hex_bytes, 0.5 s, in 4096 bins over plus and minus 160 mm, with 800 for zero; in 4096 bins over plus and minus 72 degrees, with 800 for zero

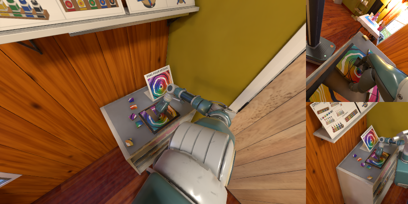R 64 663 437, -2 100 -1, -75 -2 -66, 38, tips 15 10 124, 15 83 126, 6 43 72, -10 41 63, -22 40 57. Base. Head -53 49. Camera 1557, 0 76 65, 100 0 0

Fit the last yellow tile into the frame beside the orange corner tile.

8048D76867FA7FC8239AC8008008008008008008008008008007FB80E7FE7FC80D800800800800800
